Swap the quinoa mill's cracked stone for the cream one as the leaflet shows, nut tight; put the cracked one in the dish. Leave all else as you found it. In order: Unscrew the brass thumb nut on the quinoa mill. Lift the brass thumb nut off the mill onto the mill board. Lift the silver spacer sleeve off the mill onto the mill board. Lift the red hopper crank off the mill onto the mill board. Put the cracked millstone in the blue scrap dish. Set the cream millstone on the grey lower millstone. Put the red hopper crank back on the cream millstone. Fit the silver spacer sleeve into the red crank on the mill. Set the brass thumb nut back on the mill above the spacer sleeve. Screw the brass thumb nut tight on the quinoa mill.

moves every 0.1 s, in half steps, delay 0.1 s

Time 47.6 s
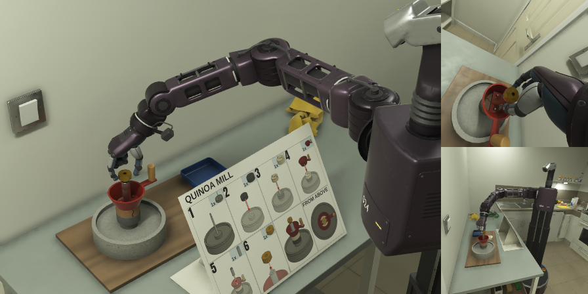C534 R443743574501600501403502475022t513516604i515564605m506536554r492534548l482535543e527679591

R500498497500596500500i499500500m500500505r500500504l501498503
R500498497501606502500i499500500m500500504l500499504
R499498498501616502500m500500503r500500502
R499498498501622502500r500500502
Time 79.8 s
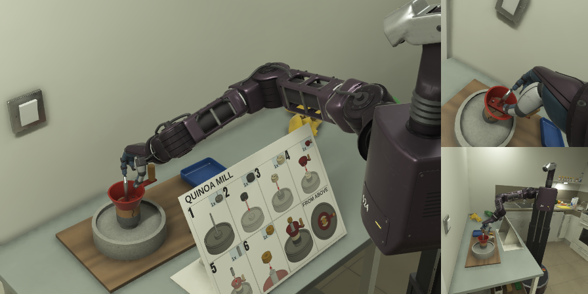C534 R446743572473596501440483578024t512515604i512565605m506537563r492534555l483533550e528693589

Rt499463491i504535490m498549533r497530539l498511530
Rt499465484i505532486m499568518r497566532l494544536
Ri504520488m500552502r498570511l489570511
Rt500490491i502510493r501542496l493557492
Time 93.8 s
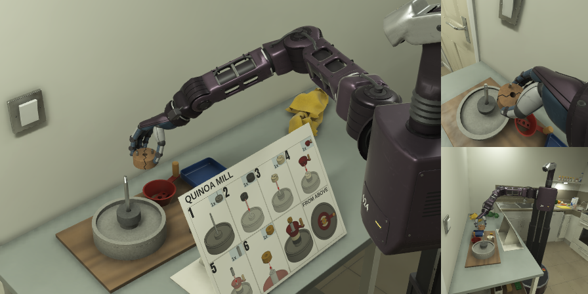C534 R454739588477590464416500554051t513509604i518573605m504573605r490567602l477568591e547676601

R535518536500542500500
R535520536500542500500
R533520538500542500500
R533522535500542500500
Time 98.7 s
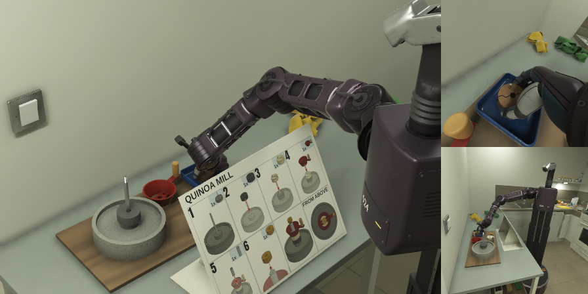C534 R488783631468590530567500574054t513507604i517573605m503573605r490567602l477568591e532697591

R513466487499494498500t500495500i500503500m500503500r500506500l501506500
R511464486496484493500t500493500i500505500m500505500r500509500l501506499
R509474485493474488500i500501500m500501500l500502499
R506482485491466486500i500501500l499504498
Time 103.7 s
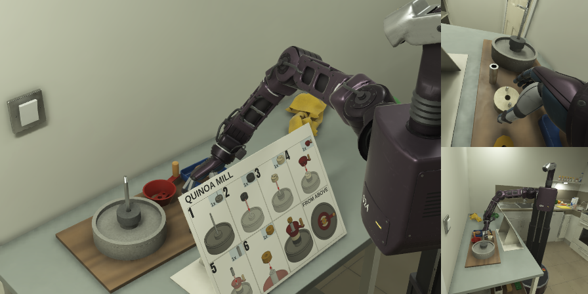C534 R488781593505591459401500488072t513497605i518581606m503582605r489582602l476582589e543687598

R504518489t500511500i500490500m500488500r500488500l501489503
Rt500511500i500490500m500488500r500488500
Rt500508500i500492500m500495500r500495500l500494501
Rt500498500i500497500m500500499r500497500
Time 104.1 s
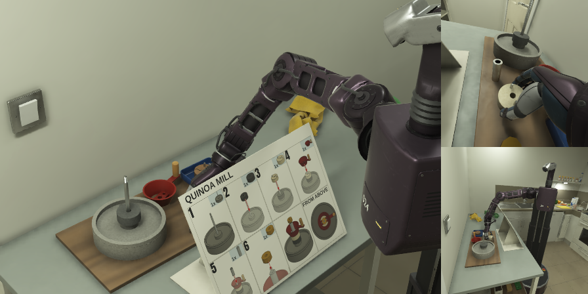C534 R488784592505591459401500488053t513506605i517572606m503572606r489570602l477572592e541690597

Rt500506500i500499500m500498500r500498500l500498500
Rt500516498i500495499m500495499
Rt501524497i500491499m500493499
Rt501522497i500490499
Rt501522496i500486499m501489498r500497500l500497500
R497482497r500496500
R495454497t501522496i499486499
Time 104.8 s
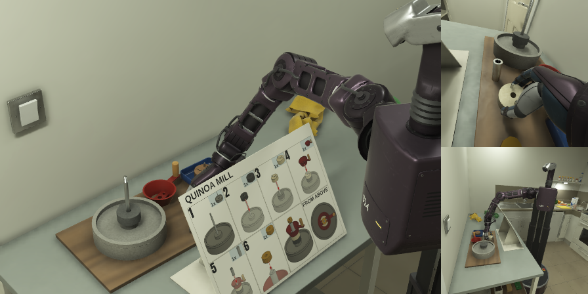C534 R489784592505591459401500488050t513509605i518572605m503572605r489568602l477569592e541690597

R485426491i499487499m500489499
R470406486
R454398478
R440400474
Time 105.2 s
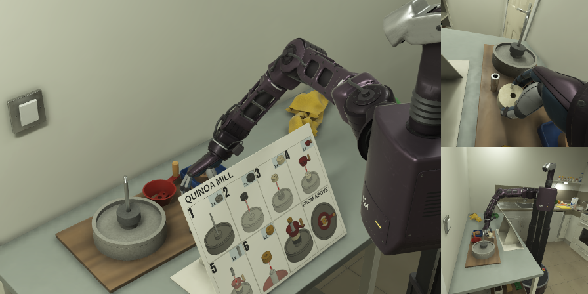C534 R485772591505591460401500488050t513509605i518571605m503571605r489566602l477567592e546682600

R435408471500502500500t501523496r501497499
R428410468
R427416467
R423418465
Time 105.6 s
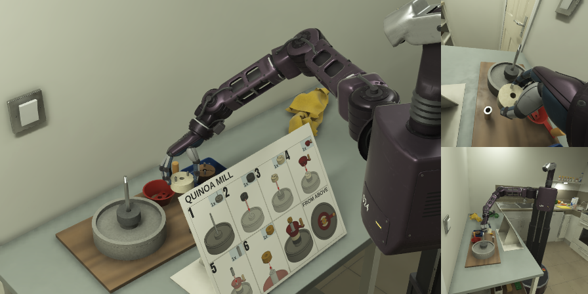C534 R473754586504591460401500489050t513508605i518571605m503571606r489566602l477567592e549678601

R418422463
R416428463
R416440463500502500500
R418454463
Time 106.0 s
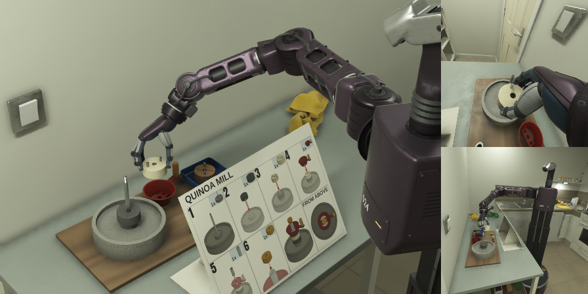C534 R457739579505591460401500489050t514508605i518571605m503571606r489566602l477567592e540676598

R434478469
R457504479
R480518488
hold
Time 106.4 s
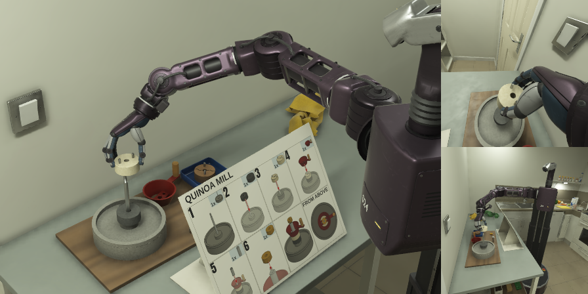C534 R443734573505591459401500489050t514508605i518571605m503571606r489566602l477567592e528676592

hold
hold
hold
hold
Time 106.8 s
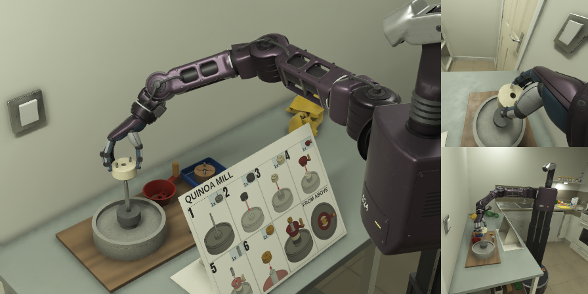C534 R442736573504591459401500490050t514508605i518571605m503571606r489566602l477567592e527677591

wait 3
Rt500524496m501490498r500498500
hold
R503498497
hold
hold
R503498497
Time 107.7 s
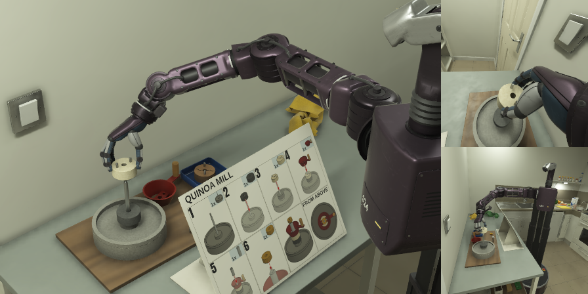C534 R442736573504591459401500490050t513508605i518571605m503571605r489566602l477567592e527677591

R505502496503498500500
R505506496504498502500
R503508497
R502510499503500500500
R502508499
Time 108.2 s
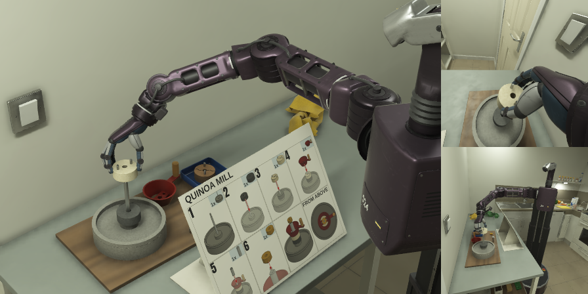C534 R443737573504592461401500489050t513508605i518571605m503571605r489566602l477567592e527677591

R503510497
R503508497
R503508497
R503508497
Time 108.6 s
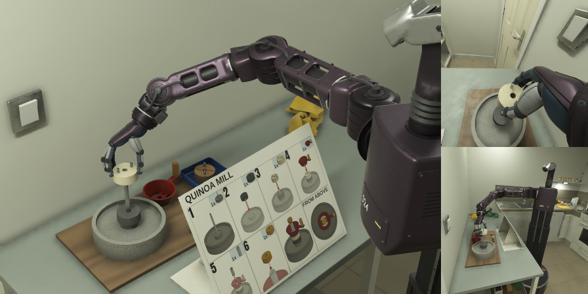C534 R443740573504592462401500489050t513508605i518571605m503571605r489566602l477567592e526678591

R503510497
R503510497
R502508499
R502508499
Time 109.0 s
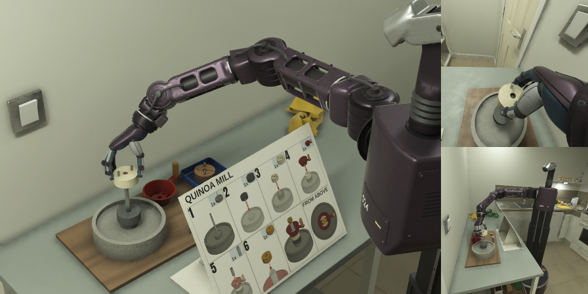C534 R443742573504592462401500489050t513508605i518571605m503571605r489566602l477567592e526679591

R500508497
R502508496
R502506496
R503502497
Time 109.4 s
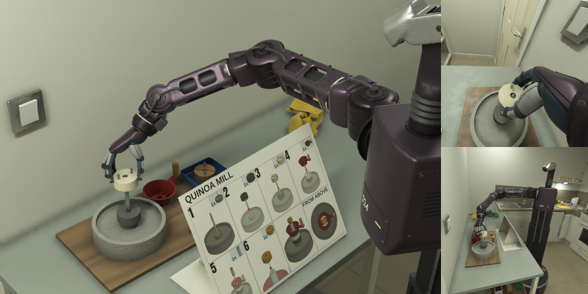C534 R442744573504592462401500489050t513508605i518571605m503571605r489566602l477567592e525680590

hold
hold
R503514497
R503532497
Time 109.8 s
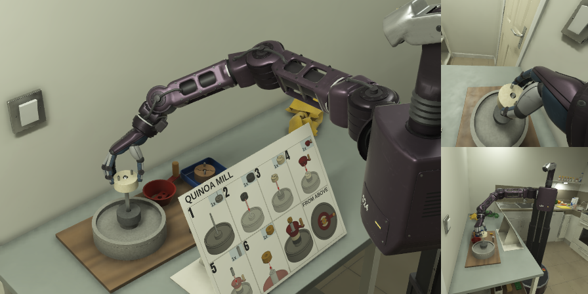C534 R442745573504592462401500489050t513508605i518571605m503571605r489566602l477567592e525680590

R503546497
R502546499
R502546499
R503544497
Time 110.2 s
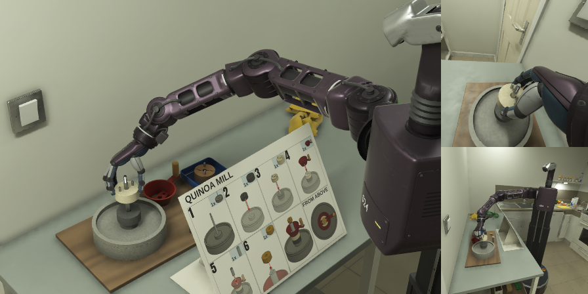C534 R442754573504592462401500489050t513508605i518571605m503571605r489566602l477567592e523685588

R503540497
R503530497
R503524497
R503516497
